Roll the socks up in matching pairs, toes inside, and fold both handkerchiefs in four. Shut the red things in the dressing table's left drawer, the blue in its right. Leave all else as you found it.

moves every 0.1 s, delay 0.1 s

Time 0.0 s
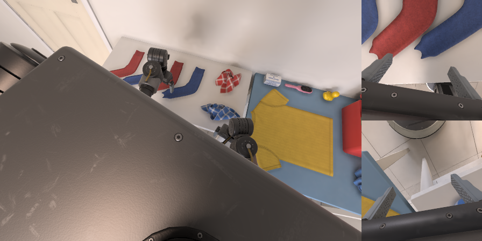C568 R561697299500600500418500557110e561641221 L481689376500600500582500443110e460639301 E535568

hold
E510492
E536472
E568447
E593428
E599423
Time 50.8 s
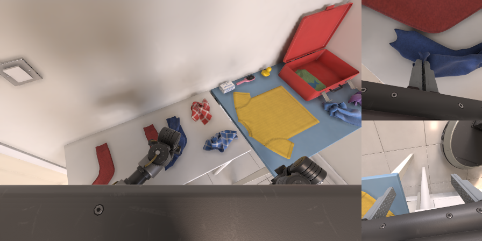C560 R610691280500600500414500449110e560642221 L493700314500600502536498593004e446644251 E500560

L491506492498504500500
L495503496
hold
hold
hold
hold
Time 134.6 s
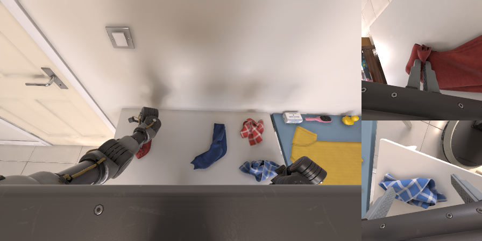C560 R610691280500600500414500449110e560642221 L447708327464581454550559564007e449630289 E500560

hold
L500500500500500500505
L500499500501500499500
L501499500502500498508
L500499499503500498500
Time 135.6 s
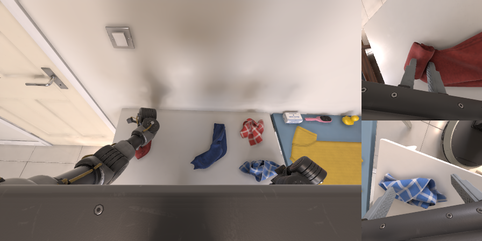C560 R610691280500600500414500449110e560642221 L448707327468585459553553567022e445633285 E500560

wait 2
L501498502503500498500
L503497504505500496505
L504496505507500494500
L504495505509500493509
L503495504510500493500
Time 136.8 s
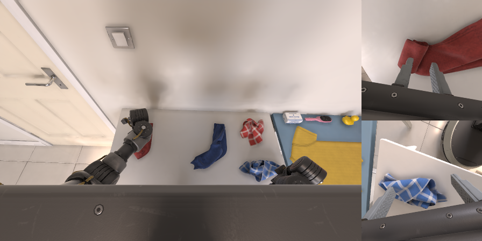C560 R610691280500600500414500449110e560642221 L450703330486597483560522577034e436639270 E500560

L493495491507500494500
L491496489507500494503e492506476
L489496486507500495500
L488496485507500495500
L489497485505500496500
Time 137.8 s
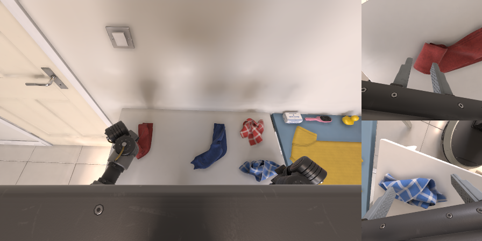C560 R610691280500600500414500449110e560642221 L442699321500600501562499578037e433644250 E500560

Le502500496
Le504501491
Le506501489
Le506501490
Le506501490
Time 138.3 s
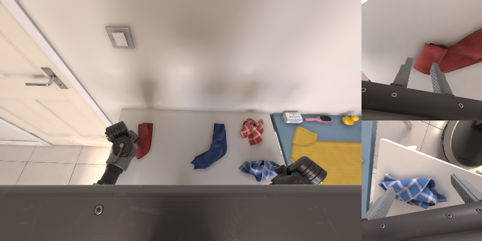C560 R610691280500600500414500449110e560642221 L442699321500600500562500579037e435644247 E500560

Le506501492
Le507501493
Le507500494
Le507500495
L500500501502501499500
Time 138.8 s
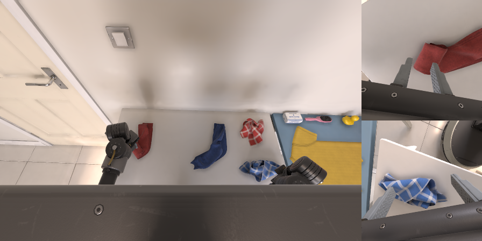C560 R610691280500600500414500449110e560642221 L442699321500600500562500578037e438644243 E500560

L501501501503503497500
L501503500505506495500
L501506500507508493500
L501510500507508494500
L502513500506506496500
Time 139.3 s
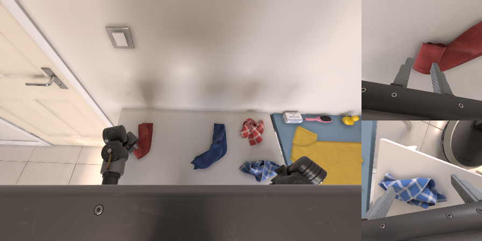C560 R610691280500600500414500449110e560642221 L443701321509599508568488572037e451644240 E500560

L501514500503503498500
L499513500
L499509500
hold
hold
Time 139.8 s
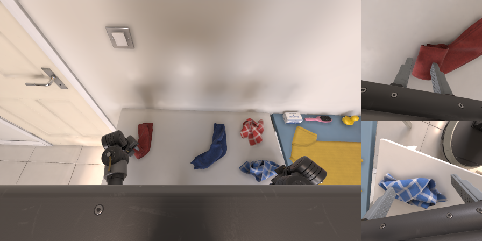C560 R610691280500600500414500449110e560642221 L443707321512599511571483569037e455643239 E500560

hold
L500501500
L499502500
L499503500e497501499
L500503500
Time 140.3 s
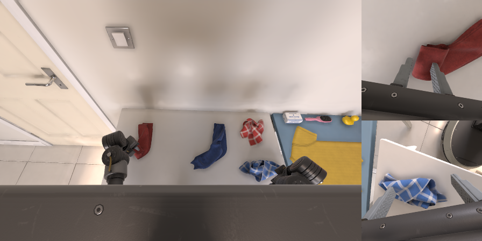C560 R610691280500600500414500449110e560642221 L443708321512599511571483569037e454643240 E500560

L500504500
L500503501
L500503501
L500503500
L500504500
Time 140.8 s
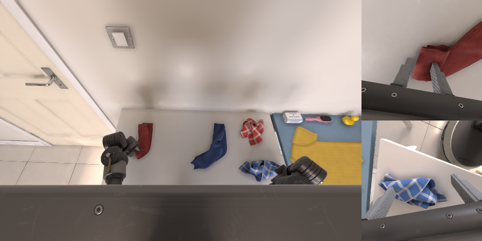C560 R610691280500600500414500449110e560642221 L443710321512599511571483569037e453643240 E500560

L500504500
L500503500
L500504500
L500500500
hold
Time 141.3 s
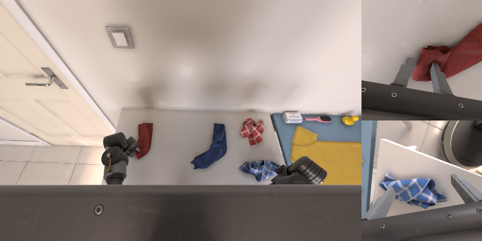C560 R610691280500600500414500449110e560642221 L443711321512599512571483569037e454643240 E500560

hold
hold
hold
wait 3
L500502500500500500496
L500502501
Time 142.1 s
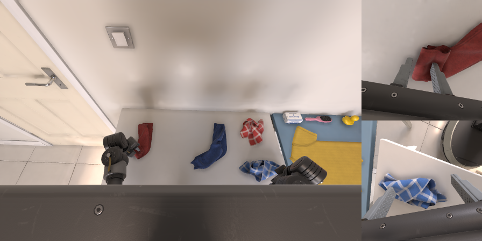C560 R610691280500600500414500449110e560642221 L443711321512599512571483569037e454643240 E500560

L501501502500500500491
L502501502
L502501502500500500495
L502501502
L502502502500500500495
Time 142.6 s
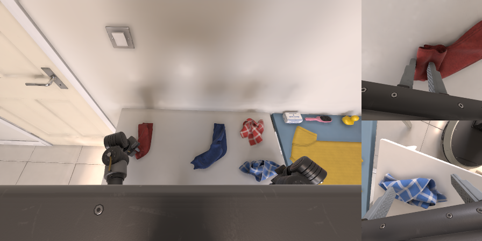C560 R610691280500600500414500449110e560642221 L444711322512598512571483569020e454643241 E500560

L502501502
L502501502500500501490
L502501502500500501491
L502502502499500500495
L502502501499500500495
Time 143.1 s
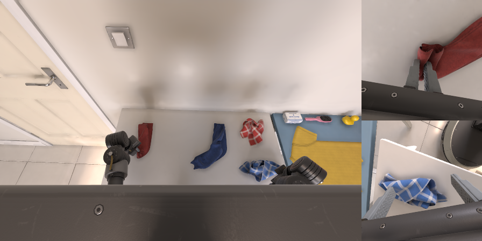C560 R610691280500600500414500449110e560642221 L445710323512599512571483568011e453644241 E500560

L501502501500500500495
hold
hold
hold
hold
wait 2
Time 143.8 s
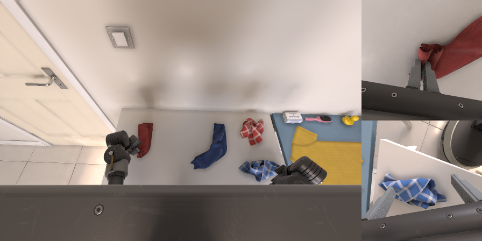C560 R610691280500600500414500449110e560642221 L445710323512599512571483568007e453644242 E500560

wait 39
L500500500498499501500
L500497500496498503500
L501494501494497505500
L501492501492496507500
L501492502491495508490
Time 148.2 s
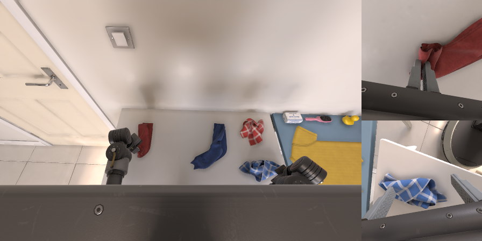C560 R610690280500600500414500449110e560642221 L446707324503600503568496573006e444644244 E500560

L501492502491495507500
L501493502492494506500
L502494503493492505500
L502494504493491505500
L503495505493491504500
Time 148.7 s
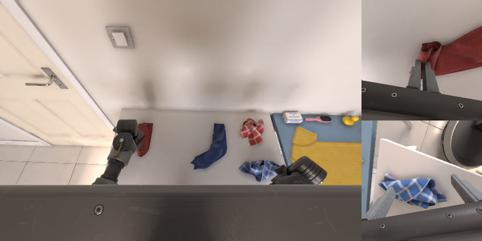C560 R610690280500600500414500449110e560642221 L446704325493599490558512580005e436643255 E500560

L503495506493490504500
L504496506494490504500
L503496506494490504500
L503497506493490503500
L503498506493490503500
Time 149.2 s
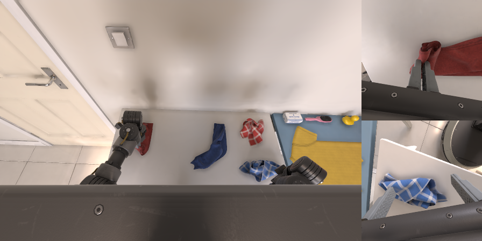C560 R610690280500600500414500449110e560642221 L448702328490596475540527587005e437641266 E500560

L503499506494490503500
L503499506494490502500
L504500506493490502500
L504501505493490502500
L503502506493490502500
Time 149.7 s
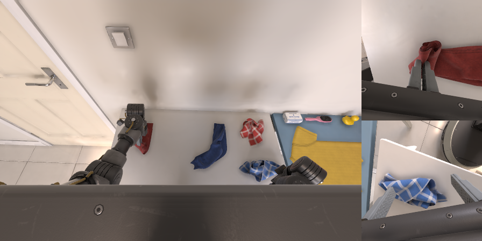C560 R610691280500600500414500449110e560642221 L450703331491592461522540589005e442636277 E500560

L503503506493490502500
L503504507493490502500
L503505507492493502500
L503505507491496501500
L503505507492498501500
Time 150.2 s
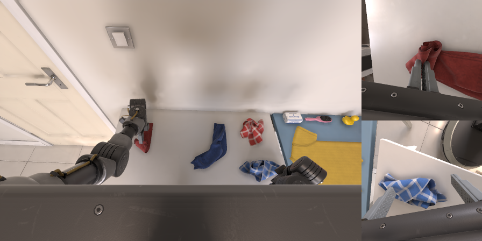C560 R610691280500600500414500449110e560642221 L451705335494584447509554584005e448628293 E500560

L503504505494499501500
L502502502
L501501500499500500500
hold
hold
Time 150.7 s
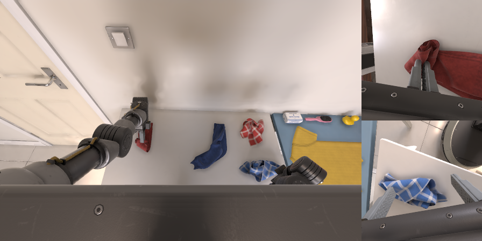C560 R610691280500600500414500449110e560642221 L452706336494582443509557581005e450620302 E500560

L499500499503501500500
L499499497506502499500
L499499493509503498500
L498498492512503498500
L497499491513504498500
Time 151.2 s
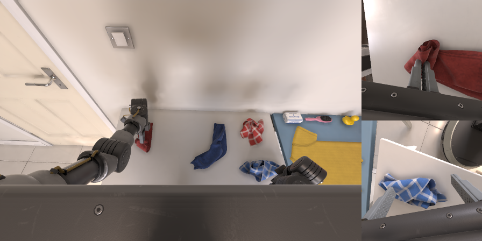C560 R610691280500600500414500449110e560642221 L451705334494590457514544589005e447631287 E500560

L498499492513504498500
L498500493513504498500
L499501493514503498500
L498503492514503498500
L498504492514503497500
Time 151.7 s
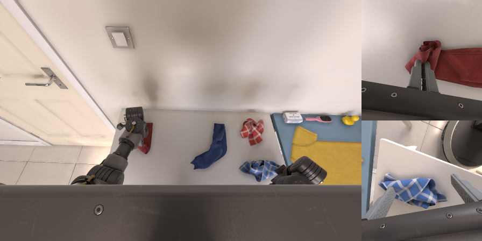C560 R610691280500600500414500449110e560642221 L451706330495597478520523595005e441640268 E500560

L498504493514503497500
L499504494513503497500
L499504495510503498500
L499503497508502498500
L499502499
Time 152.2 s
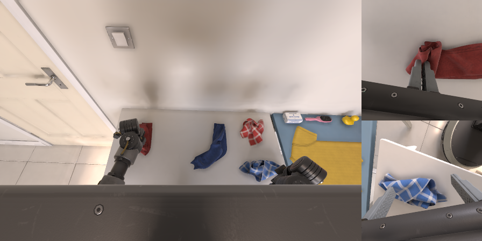C560 R610691280500600500414500449110e560642221 L450707327500600499526501597004e442644253 E500560

hold
hold
hold
L500500499500500500510
L500499499501500500512
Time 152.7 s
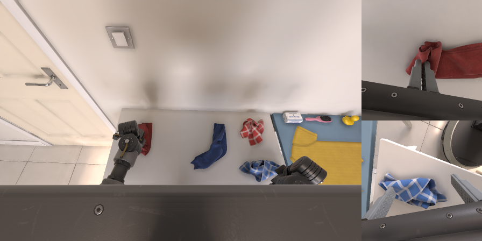C560 R610691280500600500414500449110e560642221 L450708327500600500526500597004e443644252 E500560

hold
L500499500500500500508
hold
hold
hold
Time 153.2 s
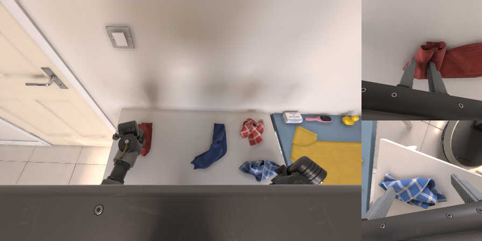C560 R610691280500600500414500449110e560642221 L450707327500600500526500597024e443644251 E500560

L500496500502500500503
L500492499503500500508
L500490498505500499500
L499489497507500498500
L500489496510500497500
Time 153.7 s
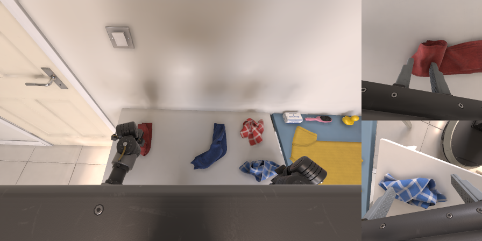C560 R610691280500600500414500449110e560642221 L450703326502600507526492596032e442644246 E500560

L500491496512500497500
L499495497508500498500
L499499499503500500503e500500490
Le492500496
L499501500500500500505
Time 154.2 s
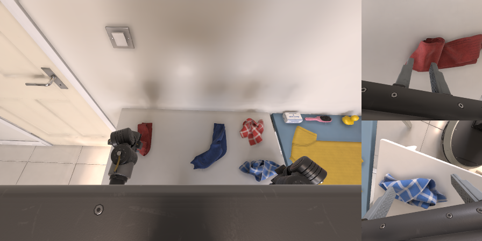C560 R610691280500600500414500449110e560642221 L449701325504598519526481595034e445644238 E500560

L499498498505500498500e504500487
L500495494510500497500
L499495491511500497500
L499497492509500498500
L499499496505500499500
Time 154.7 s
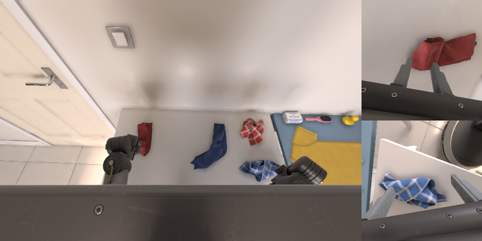C560 R610690280500600500414500449110e560642221 L449699322508594533525466591037e452643228 E500560

hold
hold
hold
L499502502
L500505505499501500503
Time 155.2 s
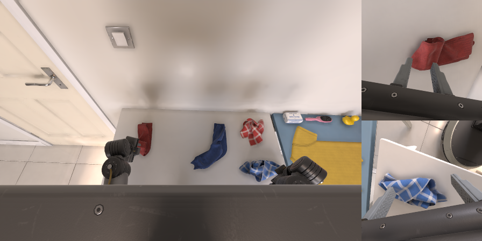C560 R610690280500600500414500449110e560642221 L449700323508594533525466591037e454643228 E500560

L500508507498502500500
L499510507497503500500
L499512505
L500513501499501500500
L500512499
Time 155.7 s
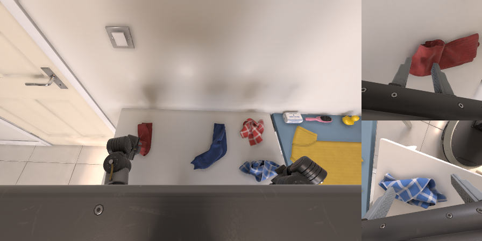C560 R610690280500600500414500449110e560642221 L449705325510595530528469591040e454643232 E500560

L500508500
L500504500
hold
hold
hold
hold
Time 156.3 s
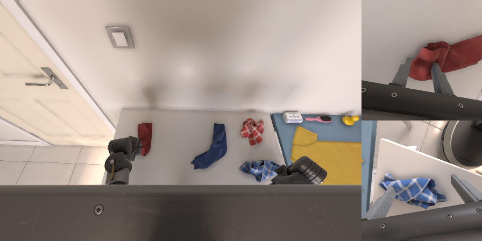C560 R610690280500600500414500449110e560642221 L448707325509595530528469591040e454643233 E500560

L500502500
L500503500
L500504500
L500504500
L500503500
L500503500
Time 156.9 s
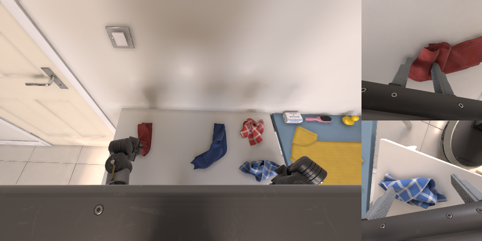C560 R610690280500600500414500449110e560642221 L448709325510595530528469591040e453643233 E500560

L500503500
L500504500
L500504500
L500503500
L500500500
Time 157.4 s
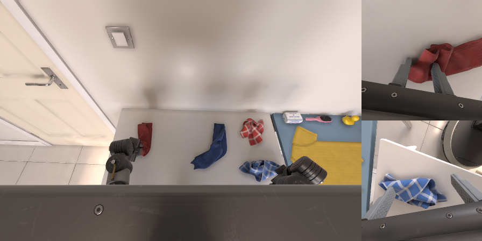C560 R610690280500600500414500449110e560642221 L448711325509595530528469591040e453643233 E500560

hold
hold
hold
hold
hold
L500500502500500501495
